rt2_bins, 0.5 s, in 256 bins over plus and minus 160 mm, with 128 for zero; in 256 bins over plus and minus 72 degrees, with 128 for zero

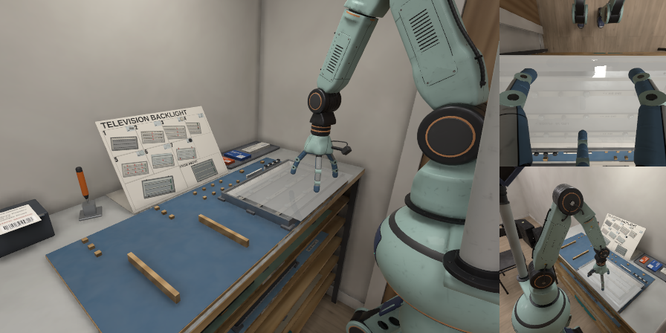R 312 -86 84, 0 0 -100, 51 86 0, 142, tips 0 -82 146, 71 41 146, -71 41 146. Base. Camera -8 674 440, 57 -73 -37, -78 -62 1

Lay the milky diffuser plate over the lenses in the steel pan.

0 121 121 102 128 130 128 0 128 128 128 128 128 128 128 128 128 128 128 128
